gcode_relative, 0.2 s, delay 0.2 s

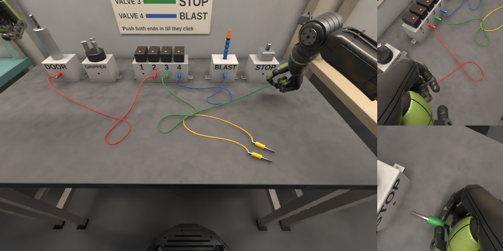R 598 -304 50, 32 52 -79, 2 -84 -55, 2, tips 18 35 106, 18 58 107, 7 45 62, -10 43 55, -22 42 50. L 426 382 266, -46 -10 -88, -76 55 34, 13, tips 17 -27 106, 17 -66 108, 6 -43 74, -10 -41 66, -22 -39 59. Base. Head 0 49. Camera 100 0 393, 65 0 -76, 0 -100 0

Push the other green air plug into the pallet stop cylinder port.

T1 G91 G1 X0.0 Y0.0 Z0.0 A0.0 B0.0 C0.0 S0.0
T2 G91 G1 X0.1 Y0.8 Z0.1 A0.0 B0.0 C0.0 S12.6
